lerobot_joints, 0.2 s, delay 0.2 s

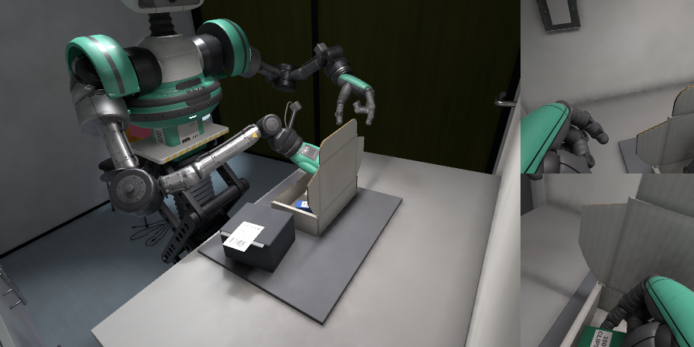R joints 42 19 -60 106 18 -69 73, 467 96 917, 0 42 -91, 100 5 3, 14, tips 15 25 124, 15 63 126, 6 45 63, -10 43 56, -21 42 51. L joints 14 60 -6 124 62 -59 50, 484 212 1043, 12 -53 -84, -99 -8 -9, 42, tips 15 -8 124, 15 -85 126, 6 -43 74, -10 -40 66, -21 -39 60. Torso joints 305. Base. Camera 794 -521 1321, -60 65 -47, 77 63 -11
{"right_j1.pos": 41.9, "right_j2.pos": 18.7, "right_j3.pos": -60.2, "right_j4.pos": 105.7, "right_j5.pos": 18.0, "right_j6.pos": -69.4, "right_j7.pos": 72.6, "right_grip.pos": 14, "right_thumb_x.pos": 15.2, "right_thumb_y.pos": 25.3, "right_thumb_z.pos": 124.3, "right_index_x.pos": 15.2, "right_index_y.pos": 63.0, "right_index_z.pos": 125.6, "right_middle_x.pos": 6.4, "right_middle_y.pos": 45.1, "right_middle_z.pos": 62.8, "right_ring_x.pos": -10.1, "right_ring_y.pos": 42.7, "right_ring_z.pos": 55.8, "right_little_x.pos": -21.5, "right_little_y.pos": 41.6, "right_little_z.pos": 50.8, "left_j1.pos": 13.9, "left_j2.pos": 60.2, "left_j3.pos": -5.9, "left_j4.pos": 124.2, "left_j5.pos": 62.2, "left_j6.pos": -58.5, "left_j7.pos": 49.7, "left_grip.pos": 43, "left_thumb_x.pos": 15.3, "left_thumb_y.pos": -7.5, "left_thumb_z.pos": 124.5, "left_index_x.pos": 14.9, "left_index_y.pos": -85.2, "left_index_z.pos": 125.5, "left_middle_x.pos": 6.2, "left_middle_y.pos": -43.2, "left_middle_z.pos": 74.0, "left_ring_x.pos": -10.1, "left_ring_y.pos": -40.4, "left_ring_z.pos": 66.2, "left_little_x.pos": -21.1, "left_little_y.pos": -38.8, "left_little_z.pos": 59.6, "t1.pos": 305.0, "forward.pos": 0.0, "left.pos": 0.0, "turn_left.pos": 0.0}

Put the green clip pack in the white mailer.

{"right_j1.pos": 44.3, "right_j2.pos": 15.0, "right_j3.pos": -63.9, "right_j4.pos": 102.0, "right_j5.pos": 14.1, "right_j6.pos": -75.8, "right_j7.pos": 71.5, "right_grip.pos": 0, "right_thumb_x.pos": 16.2, "right_thumb_y.pos": 39.4, "right_thumb_z.pos": 121.1, "right_index_x.pos": 17.2, "right_index_y.pos": 49.6, "right_index_z.pos": 121.5, "right_middle_x.pos": 6.3, "right_middle_y.pos": 45.2, "right_middle_z.pos": 62.8, "right_ring_x.pos": -10.5, "right_ring_y.pos": 42.2, "right_ring_z.pos": 56.3, "right_little_x.pos": -21.0, "right_little_y.pos": 41.6, "right_little_z.pos": 50.9, "left_j1.pos": 13.8, "left_j2.pos": 60.2, "left_j3.pos": -5.9, "left_j4.pos": 124.2, "left_j5.pos": 62.2, "left_j6.pos": -58.6, "left_j7.pos": 49.7, "left_grip.pos": 43, "left_thumb_x.pos": 15.2, "left_thumb_y.pos": -7.4, "left_thumb_z.pos": 124.5, "left_index_x.pos": 15.0, "left_index_y.pos": -85.2, "left_index_z.pos": 125.5, "left_middle_x.pos": 6.2, "left_middle_y.pos": -43.2, "left_middle_z.pos": 74.1, "left_ring_x.pos": -10.2, "left_ring_y.pos": -40.3, "left_ring_z.pos": 65.9, "left_little_x.pos": -21.4, "left_little_y.pos": -38.9, "left_little_z.pos": 59.1, "t1.pos": 305.0, "forward.pos": 0.1, "left.pos": -0.1, "turn_left.pos": 0.0}
